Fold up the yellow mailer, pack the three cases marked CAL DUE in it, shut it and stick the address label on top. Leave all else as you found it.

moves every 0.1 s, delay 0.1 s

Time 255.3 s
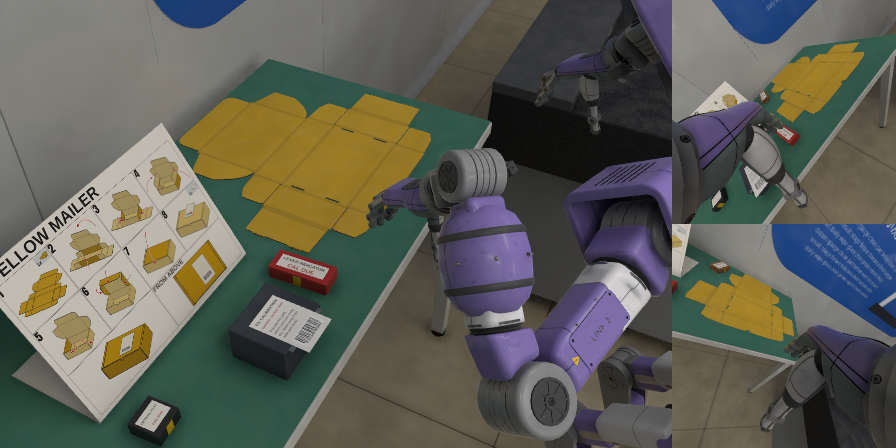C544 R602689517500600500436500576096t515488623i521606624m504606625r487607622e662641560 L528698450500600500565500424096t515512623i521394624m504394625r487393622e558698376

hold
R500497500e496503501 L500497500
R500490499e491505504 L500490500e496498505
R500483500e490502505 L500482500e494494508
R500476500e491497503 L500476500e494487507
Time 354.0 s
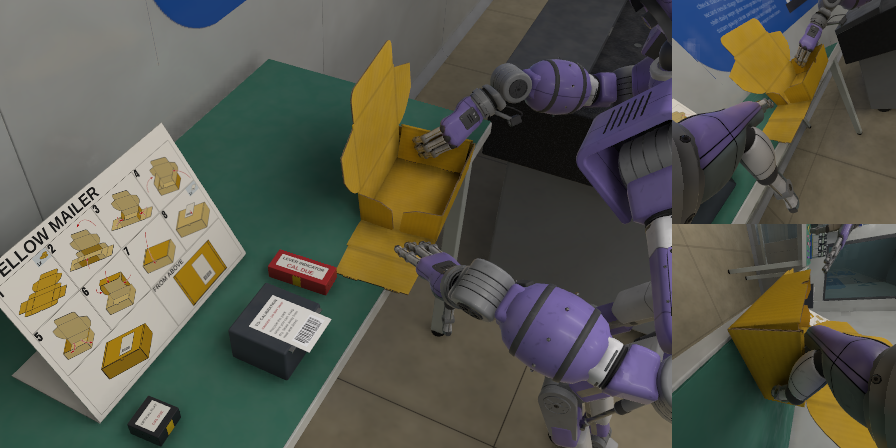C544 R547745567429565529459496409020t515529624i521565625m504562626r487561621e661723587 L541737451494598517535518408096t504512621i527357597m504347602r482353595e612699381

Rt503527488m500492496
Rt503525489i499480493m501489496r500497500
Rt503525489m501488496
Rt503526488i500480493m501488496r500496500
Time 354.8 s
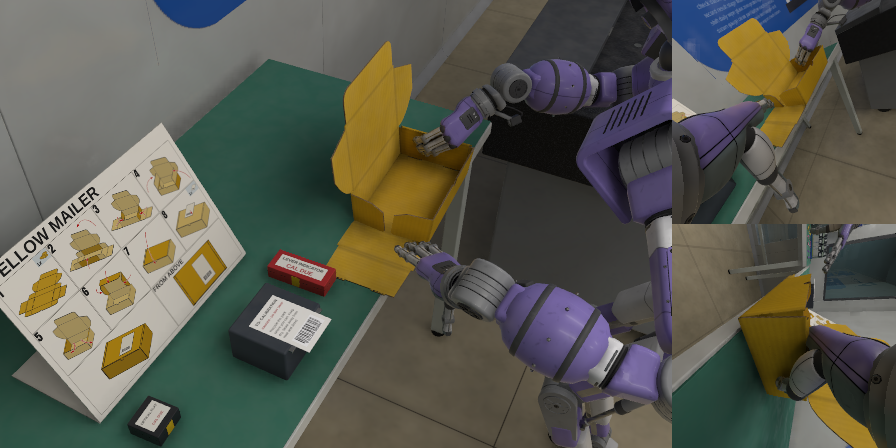C544 R547745567429565529459496409003t515539622i520558624m504558624r488559621e661723587 L541737451494598517535518408096t504512621i527357597m504347602r482353595e612699381

hold
Rt502526488
Rt501523489i499486494m500491496
Rt499515494i499491497m500494498r500496498
hold
Rt500518492i499489496m501493497
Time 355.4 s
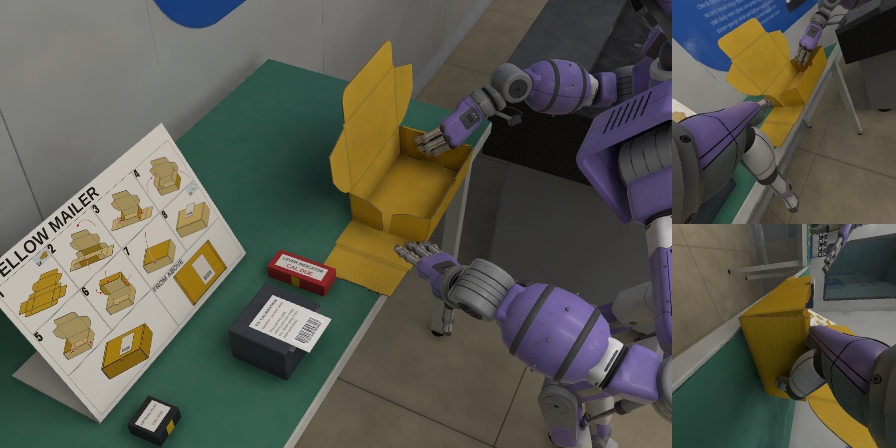C544 R547745567429565529459496409004t515539622i521558624m504558624r488559622e661723587 L541737451494598517535518408096t504512621i527357597m504347602r482353595e612699381

R500502500t501522490i499487495m501492496r500495498
R500506500t500523490i500486494m501490496
R500510500
R500512500t500523490i500485494
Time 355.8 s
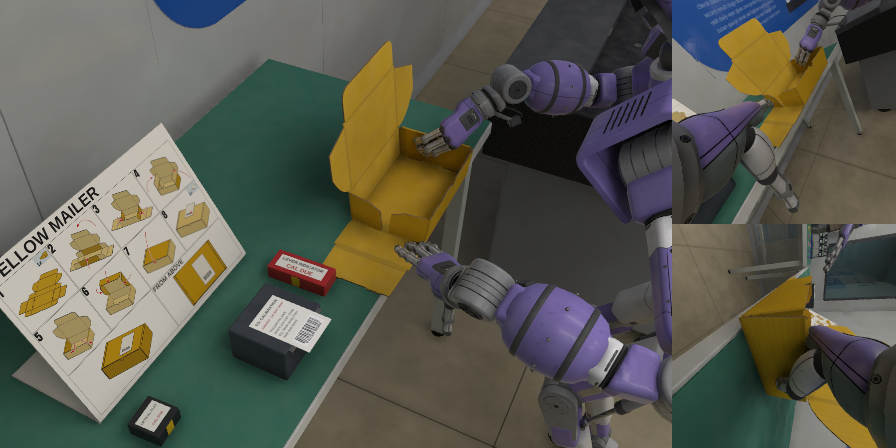C544 R547746567429565529459496409004t515539622i520558624m505558624r487559621e661723587 L541737451494598517535518408096t504512621i527357597m504347602r482353595e612699381

R501515500t500520492i499488496m500492497
R501518500t501522490i499487495
R500518500t506524490m500493497r501497499
R500518501t506522491
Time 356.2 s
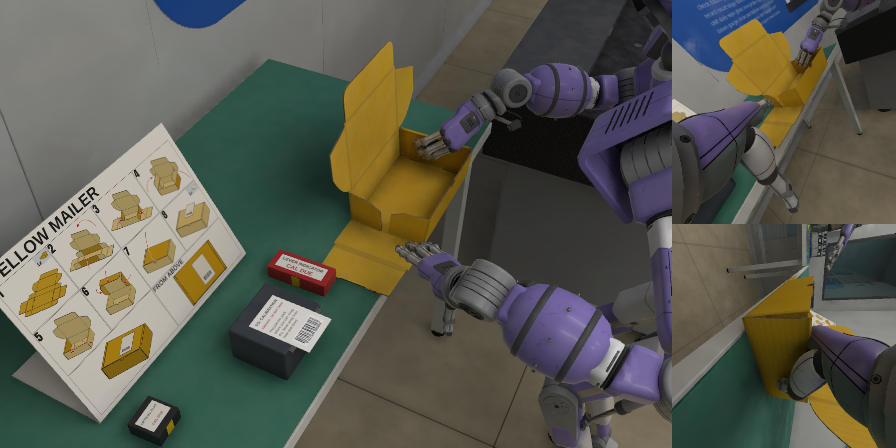C544 R547747567429564529459495409003t512539622i521557624m505558625r487558621e662723586 L542737451494598517535518408096t504512621i527357597m504347602r482353595e612699381

R500515501i499488495m500494497
R500511501t506521491
R500507501t506520492i499489495r500497499
R500503500
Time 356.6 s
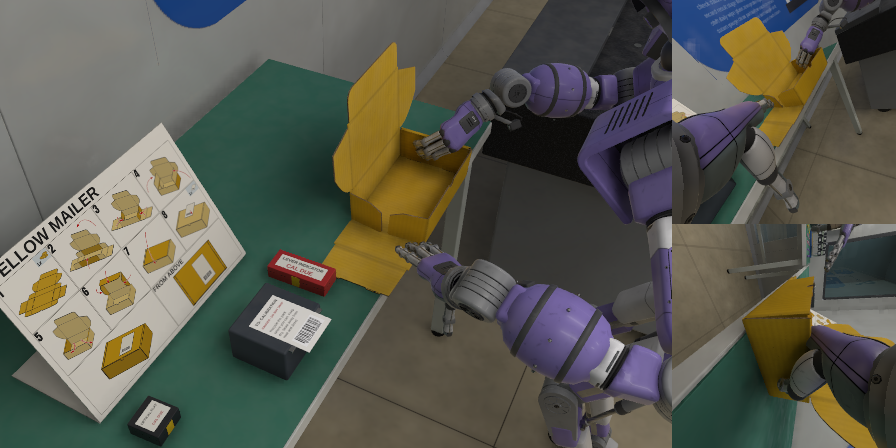C544 R548747567430565529458495409004t511539622i521557624m504558625r488559621e661723587 L542737451494598517535518408096t504512621i527357597m504347602r482353595e612699381

R500502500
hold
R500502500t505521491i499487495
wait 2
R503502501
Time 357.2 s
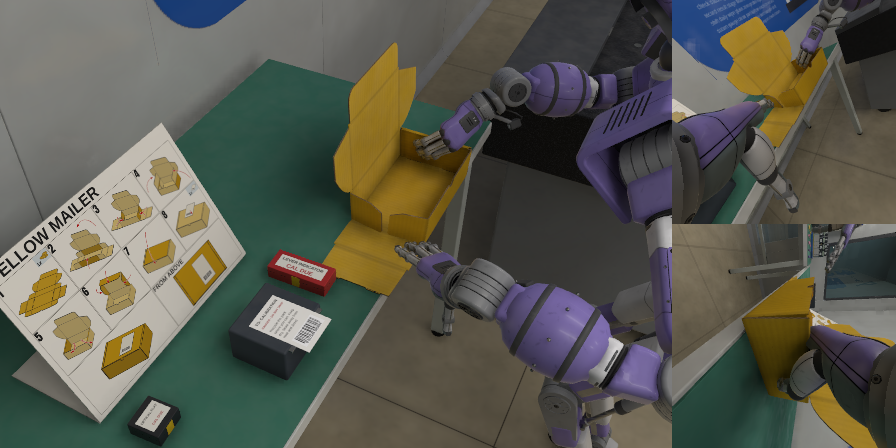C544 R548747567430565529459496409004t512539622i521558624m504558625r487559621e661723587 L541737451494598517535518408096t504512621i527357597m504347602r482353595e612699381

R506501501
R509501501
R510501501
R511501502
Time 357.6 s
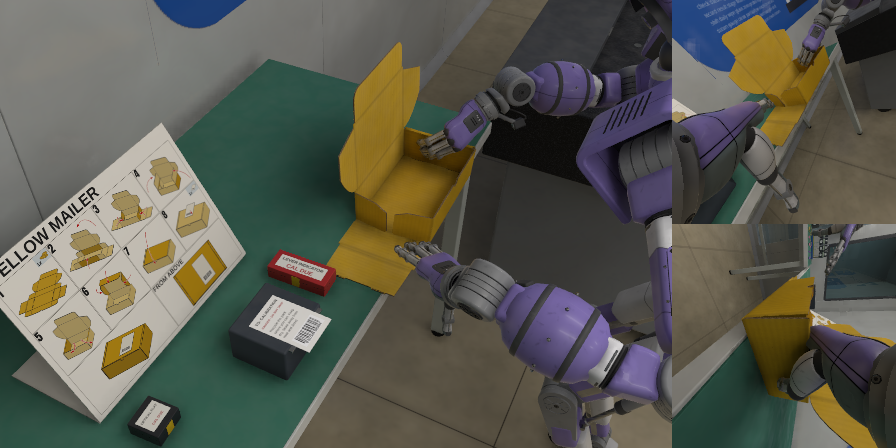C544 R550747567430565529459496409004t512539622i521558625m504558625r487559621e664722588 L541737451494598517535518408096t504512621i527357597m504347602r482353595e612699381

R511501502
R510501502
R508501501t504520492i499488495
R505501501
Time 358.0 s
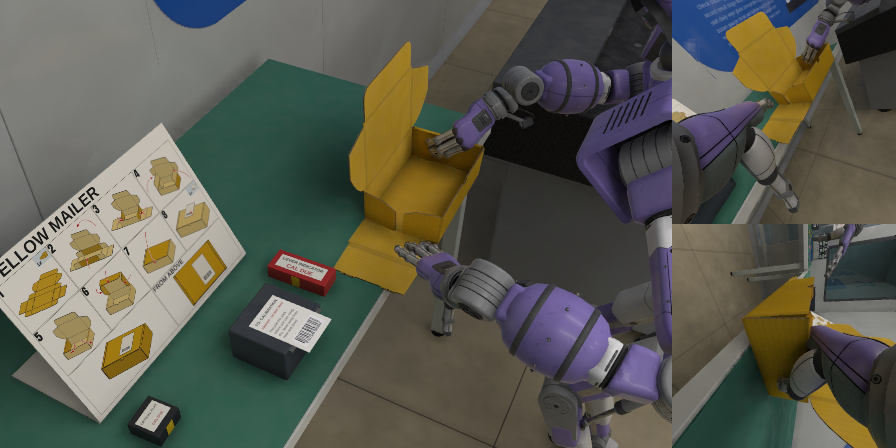C544 R555747568430565529459496409004t512539622i521558625m504558625r487559621e668721589 L541737451494598517535518408096t504512621i527357597m504347602r482353595e612699381

R502501500
hold
Rt504517493i500489496
Rt504520492i500488495 Lt509496503m500508508r501504505
Lt509489504m500513512r503511513
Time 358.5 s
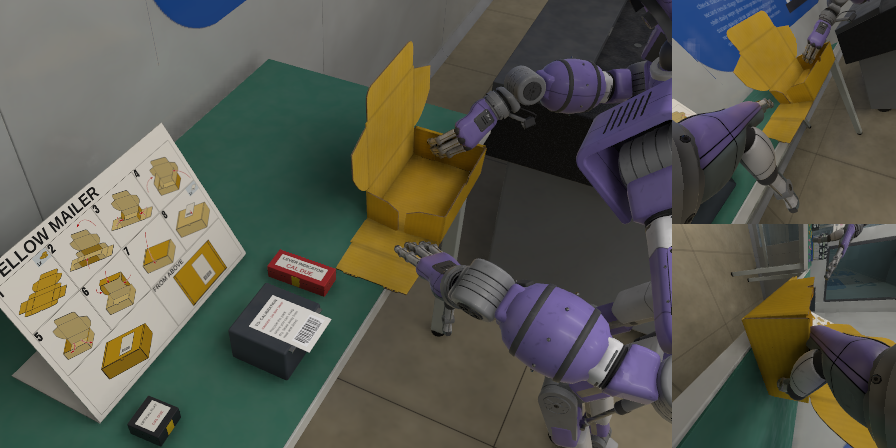C544 R555747568430565529459496409004t512539622i520558625m504558625r487559621e669720589 L541737451494598517535518408096t504512621i527357597m504347602r482353595e612699381

Rt504519492 Lt506474505m499513512r504512512
Lt503459503m499514511r502513512
Lt503459500m499515509r500514510
Lt505460495m498515509r496515510
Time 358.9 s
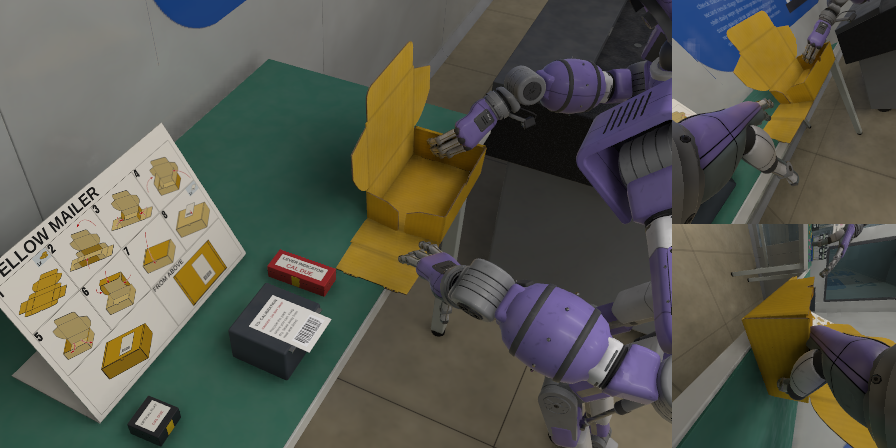C544 R555747568430565529459496409004t512539622i520558624m504558625r487559621e669720589 L541737451494598517535518408096t513480627i527357597m504365618r485368610e612699381

Lt506465491m498516507r495515509
Lt505476492m500516506r496516507
Lt503484493m502517506r499516506
Lt501491493m502517504r501516505
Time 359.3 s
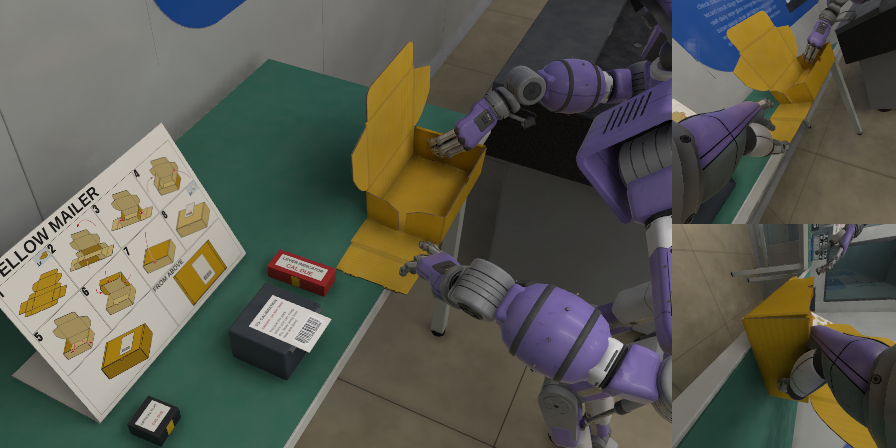C544 R555747568430565529459496409004t512539622i520558624m504558625r487559621e669720589 L541737451494598517535518408053t519439619i527357597m502386627r480388622e612699381

Lt502494493m501517503r502516504
Lt502495494m500517502r502516503
Lt505494492m500517501r502516502
Lt505493491m500517499r502516501
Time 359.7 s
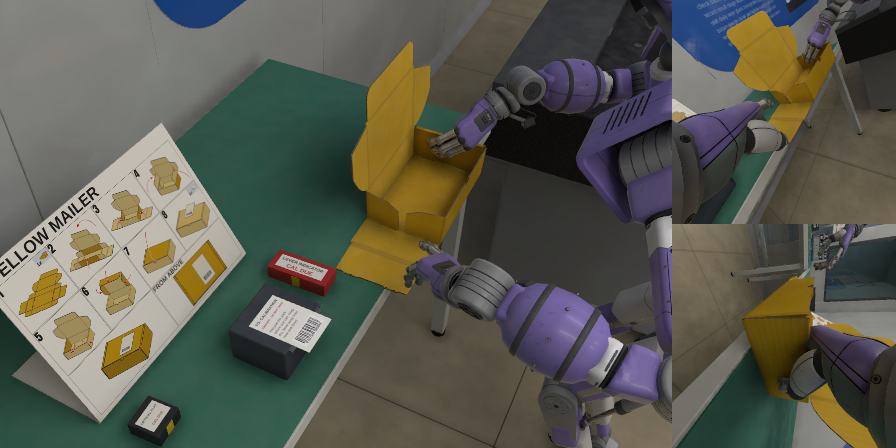C544 R555747568430565529459496409004t512539622i520558624m504558625r487559621e669720589 L541737451494598517535518408033t522430611i527357597m504408632r482409627e612699381

Rt503519492 Lt504494492m501517499r503516500
L501500500t504495491m501516497r503516499
Lt504496492m500516496r502516497
Lt504496492m500516495r502516496
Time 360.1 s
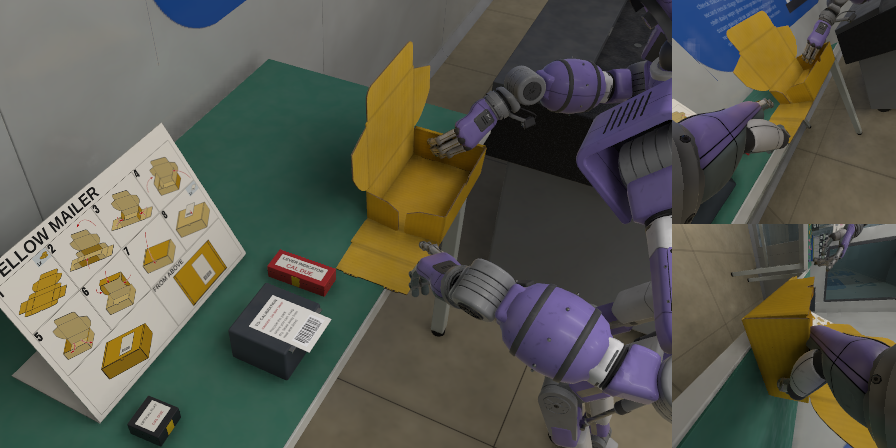C544 R555747568430565529459496409004t512539622i520558624m504558625r487559621e669720589 L542737451494598517535518408014t528422600i527357597m505429630r486429627e612699381

Lt503497493m500515494r502515495
Lt503498494m500515493r502515494
Lt504498495m500514492r502514493
R500500500t501510497i500494498m500497499r500498499 Lt504499496m501513491r502514492
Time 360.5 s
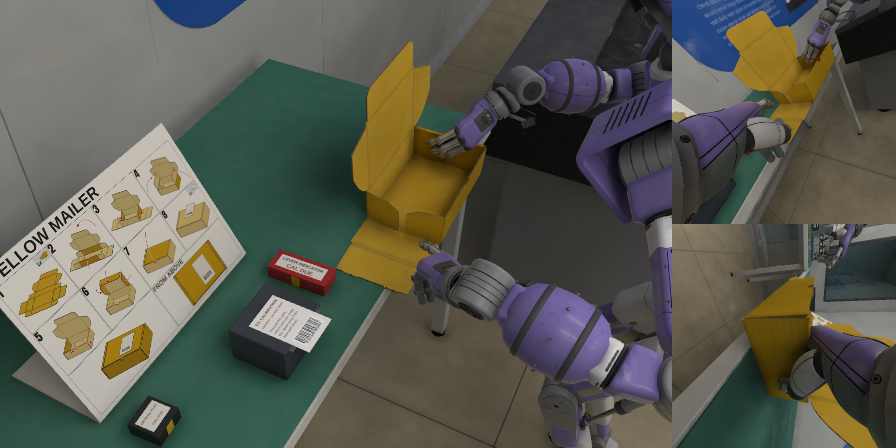C544 R555747568430565529459496409004t512539622i520558624m504558625r487559621e669720589 L542737451494598517535518408001t532419591i527357597m504449622r488449620e612699381

Rt501500500i500499500m500499500r500499500 Lt504499497m501512491r502513492
R500498500500501501500t500499500i500501500m500501500r500501500 Lt504500498m501512490r502512491
R500497500t500499500i500502500m500502500r500502500 Lt504499498m502511490r502511490
R500493500500500499500t500499500i500502500m500502500r500503500 Lt503500498m500510489r501511489
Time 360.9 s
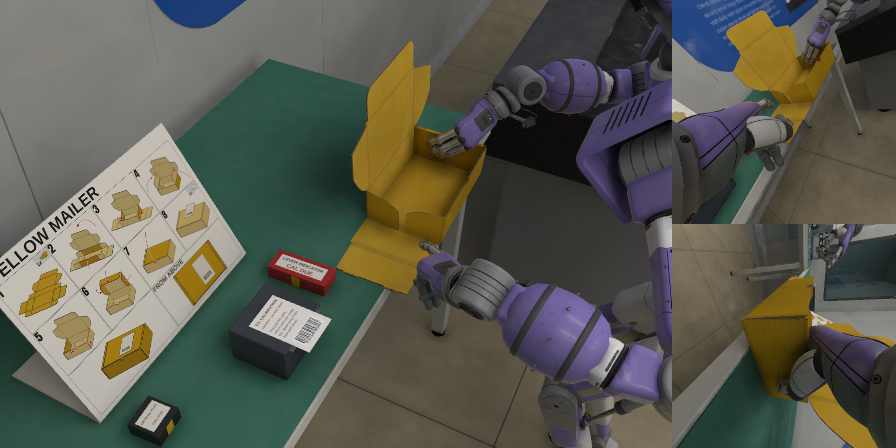C544 R556747568430565530458496409007t512537623i521559625m504559625r487560622e670721589 L542737451494598517535518408000t538417587i527357597m506465610r491466609e612699381

R499488500499501495500t500498500i500503500m500503500r500503500 Lt497500500m500507490r501509490
R498481500497502491500t501489501i500508500m500508500r500509500 L500500499t493500501m499504492r501506491
R498474500495503487500t502488501i500509500m500509500r500509500 Lt492500502m499502494r500503494
R497469500493503485500t502491501 L500500500t493500501m500501495r500501495
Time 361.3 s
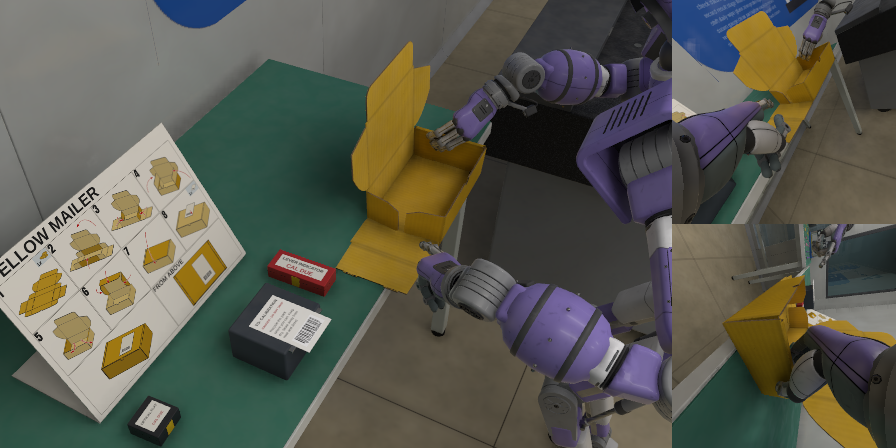C544 R555740568437572529456498410020t512531623i521565625m504566625r487566622e666720590 L542737451494598517535518408000t534417587i527357597m506474597r492477596e612699381

R497469499493503484500t502496501 Lt495500500m500500495r500500495
R496476495494504484500 Lt496500500m500500495r500500495
R495485489495505484500t501499500 Lm500499496r500500495
R494493484495505483500 L500505499t498499500m500499496r500500495
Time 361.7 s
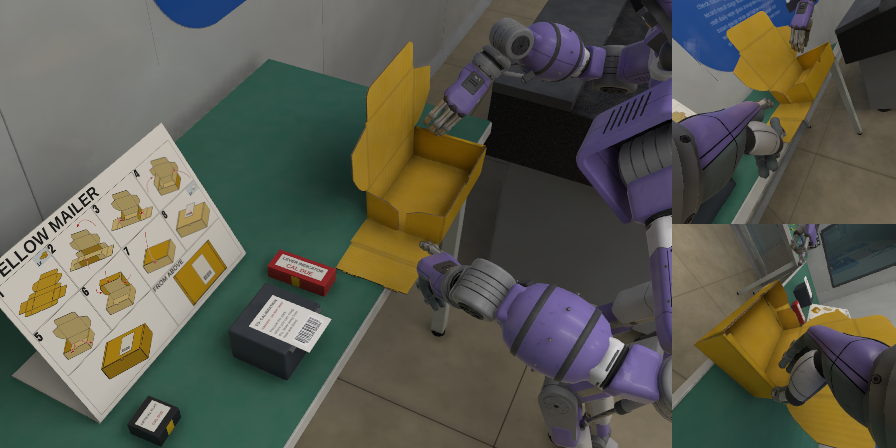C544 R555729566458587525450501413031t514524624i521570625m504570625r487571622e652715595 L542737451494598516535518408000t528417587i527357597m505474591r492477590e612699381

R494498482495505484500 L501514497502501501500m500499496r500500495
R493500481495505484500 L501527495505502502500m500499495r500500495
R493501480495505484500 L501540493508502503500m500499495r500499495
R492504479496506484500 L502548492509502503500m500499495r500499496
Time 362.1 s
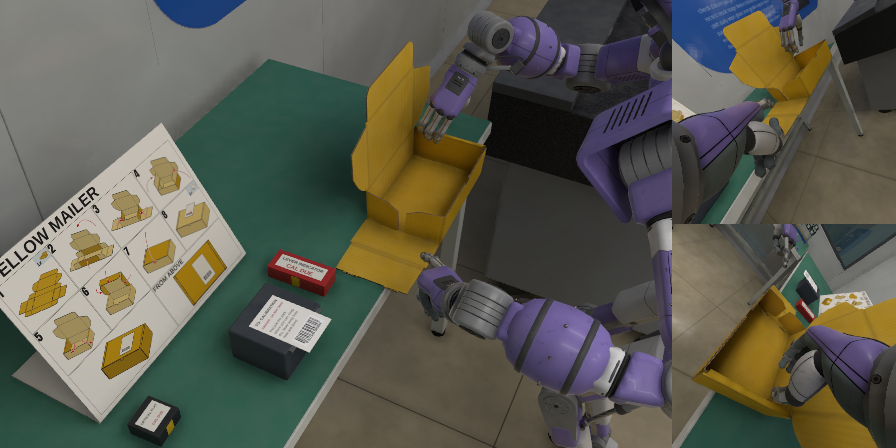C544 R553729558483597520445508417031t515524624i521570625m504570625r487571622e636712592 L542746450492597522533523408000t526416587i527357597m505473585r492477583e615702382

R492507479496506484500 L502551491509502503500m500499495r500499496
R492515480496505486500 L499549497509502503500m500498496r500499496
R492526482497503490500 L493543509508501503500m500498496r500499496
R493533484498502494500 L487534519506500503500m500498496r500499496
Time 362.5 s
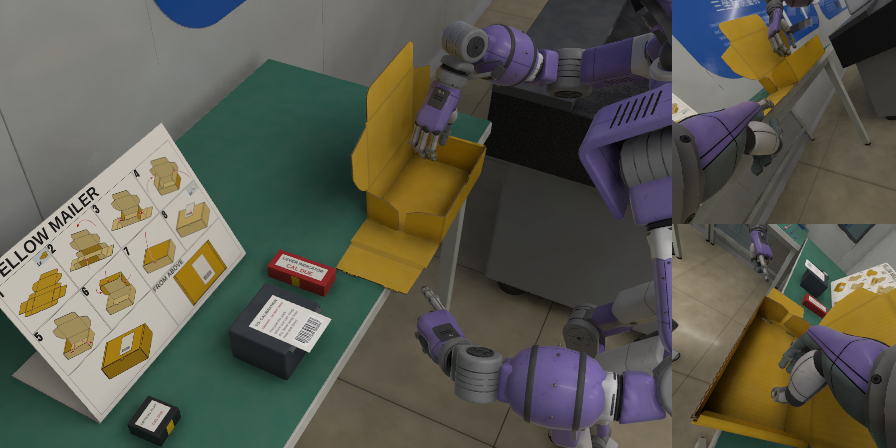C544 R550734549507599515441516421031t515524624i521570625m504570625r487571622e623711585 L542767448489593536529537412000t526416587i527357597m505471579r492476577e620714391

R494534489 L483520526503500502500m500498496r500498496
R497530493500500500500 L484507526501500501500m500498496r500498496
R499523497 L488495520m500498496r500498496
R500518499 L493481514500502500500m500498496r500498496
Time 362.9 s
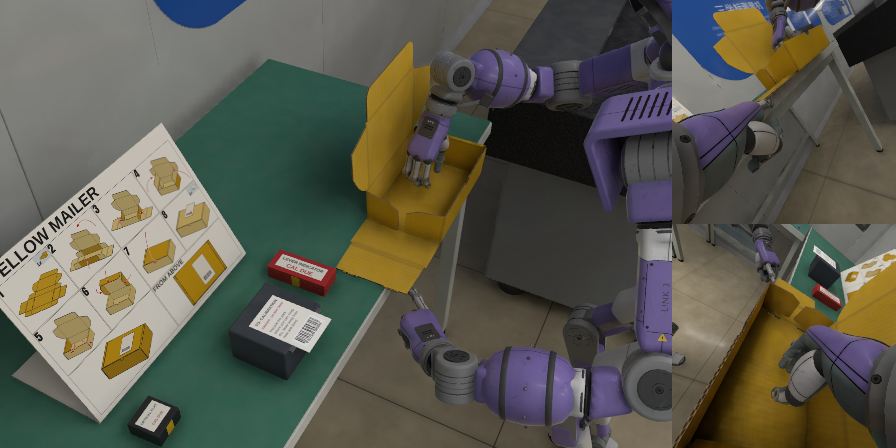C544 R549748544511598514441517421031t515524624i521570625m504570625r487571622e622715580 L535775459487591540528542414000t526416587i527357597m505468573r492474572e614723399

R500515500 L497467511500504500500m500497497r499498496
R500511500 L498458514500508500500i500499499m500497497r499498496
L496456519500512500500m500497497r499498496
Ri501504502m500503501 L494459524501515500500i500497497m500497497r500497497
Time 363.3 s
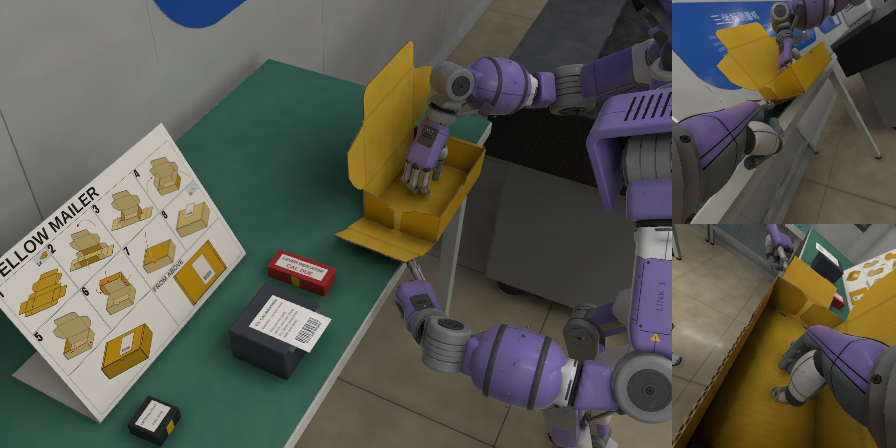C544 R548752544509599513440516421029t515524624i521567624m504568624r487571622e623717579 L534760465491591541519542411000t526416587i527358598m505465569r491471567e608720396

Ri501505502 L495468526501517500500i500496495m500497497r500497497
Ri501506503m499505502 L496476523500515500500i500495494m500497497r500497497
Ri501507503 L497484517500511499500i501496494r500497497
Ri500508503m499505502 L498491511501507500500i502498496r500497497
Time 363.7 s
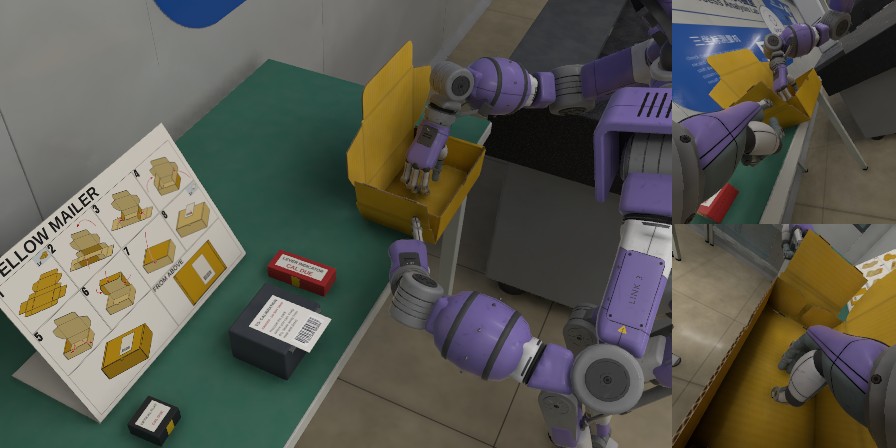C544 R548751544509599512440515421029t515524624i521566625m504569625r487571622e623717579 L532747475500591542499542409000t526416587i526354594m505461565r491467563e593716396

Ri500509502 L499497504501503500500i503497495m500499499r499497497
Ri500510501 Lr499497497
Ri500511501m500504501 Li503496494
Li502496494
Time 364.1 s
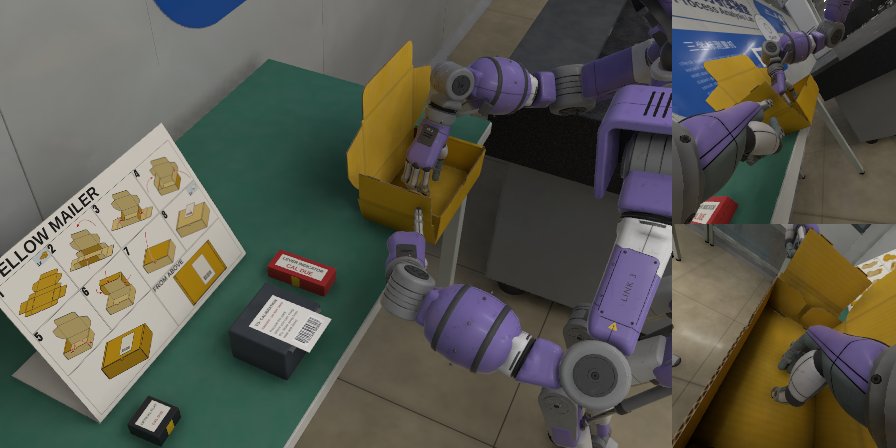C544 R548751544509599512440515421030t515524624i521567625m504570625r487571622e623717579 L532745477502591542495542410000t526416587i528353593m505460564r490463559e589716398

Ri501511502m500504502 L499500501i501496494
Ri501512502 Li500496494
Li498498497
Ri500513502m500504502 L499500501t495520521i496516519m500503519r500504519
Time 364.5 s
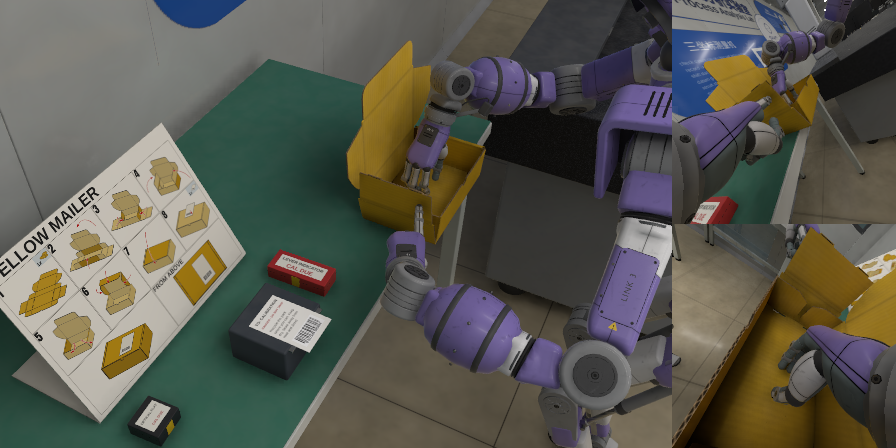C544 R548751544509599512440515421030t515524624i521567625m504570625r487571622e623717579 L532745477502591542495542410000t526416587i528350587m505460564r490462558e589716398

L498499504500502500500t489561537i493559538m499483554r499485553
Ri500514502 L496498507500504500500i494560534m499468557r498465559
L494496511501505500500i497544516m499467538
Ri500515502 L492495514502507499500t497517503i499520503
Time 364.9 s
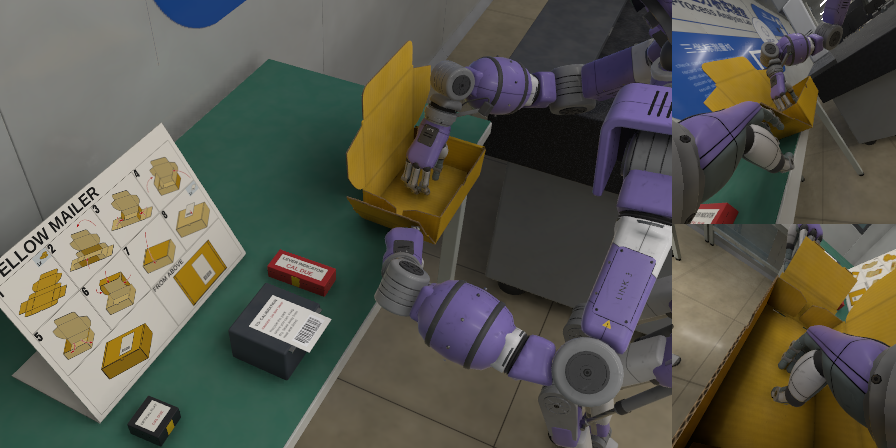C544 R548751544509599512440515421031t515524624i521568625m504571625r487571622e624717579 L531744479504590543491543410031t516469623i521405624m504440620r489443616e586716399

Rm501503502 L491493518502510499500t499507500i500513500
Ri500516502 L490492521503511499500t500506500i500510500
L489492522503511499500t500499500i500511500
Ri500516502 L489492522503511500500i500505500
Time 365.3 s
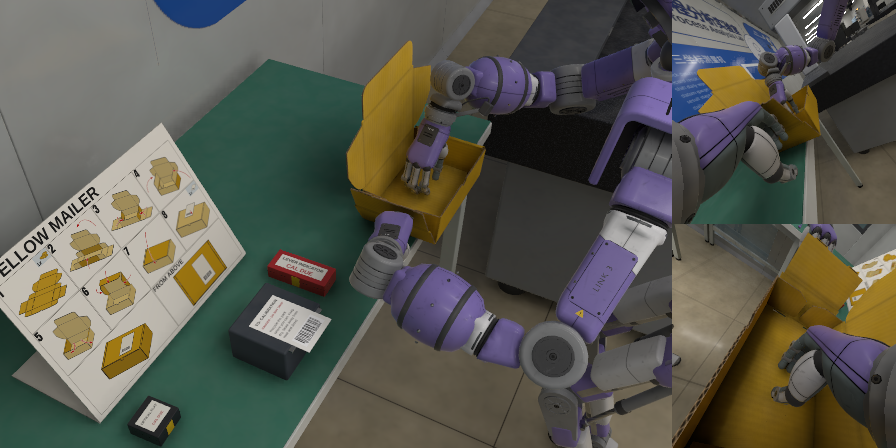C544 R548751544509599513440515421031t515524624i521568625m504571625r487571622e624717579 L527741487512588545479547414039t515480624i521423626m504430625r488430621e577717407

Ri500517502 L490492519502509500500t500499500
L492494516501507499500t500495499i500503499m500501499
Ri500517502m500502502 L494496511501506500500t500499500i500503500m500499500
Ri500518502 L496497508501504500500
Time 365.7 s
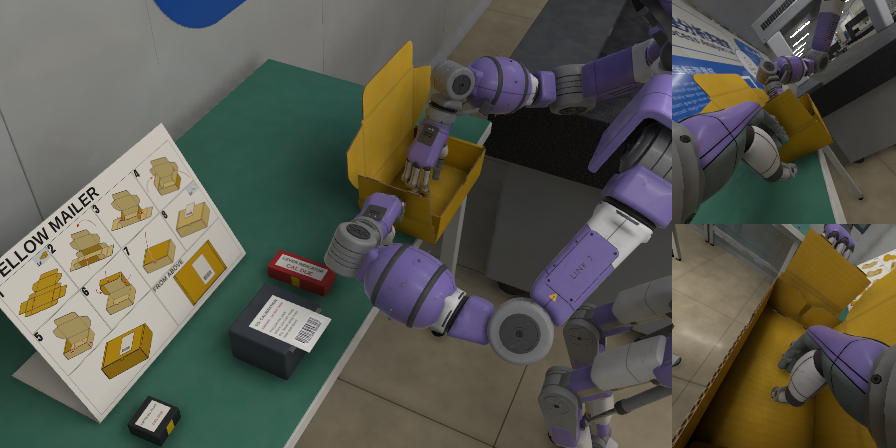C544 R548751544509599513440515421031t515524624i521569625m504571625r487571622e624717579 L524738495518587546468549419031t515476624i521429625m504431625r488430621e567717418

L499494508503504499500m499498500
L503491511505505498500m499498500
Ri500518501 L507486517506505497500
Rm500501501 L510484523507505496500
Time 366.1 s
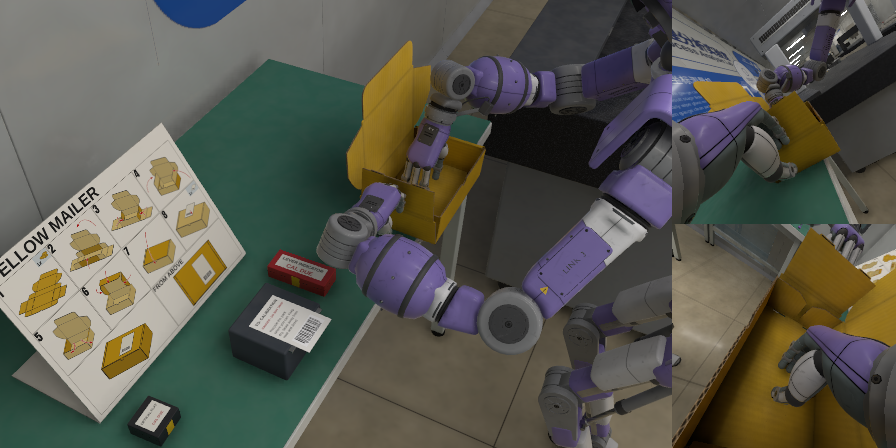C544 R548751544509599512441515421031t515524624i521569626m504571626r487571622e624717579 L525734499523584549463555425032t515477624i521430626m504431625r488430621e564717423

L511491527
Ri500518501 L510500528501501499500m500498501
L507511522498500501500
L504519517496500503500i500496501
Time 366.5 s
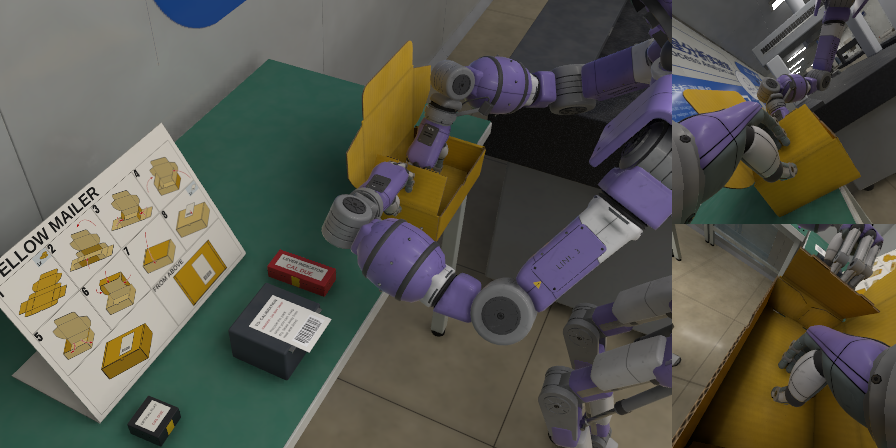C544 R548751544509599513441515421031t515524624i521569626m504571626r487571622e623717579 L530731510528581552462559429030t515477624i521434625m504430625r488430621e563719429

Ri501519501 L502518511493498507500i500495501m500498501e500500498
Rm500501500 L500514507491497511500
L499511505491496514500i500497500
L499510505491496515500i500500499
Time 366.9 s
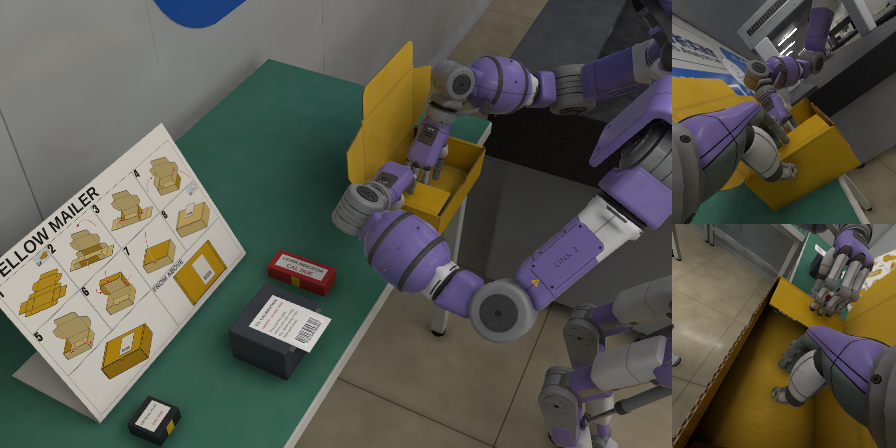C544 R548751544509599512440515421032t515524624i521570625m504571626r487571622e623717579 L530737514516589544457546422034t515478625i521429626m504428626r488430621e563719429

Rm499500500 L499509504491496515500i500501500m501501500
L498509504492496515500t500498500
L498510504494497517500m500502499
L498510504495497517500i500502500m500502499
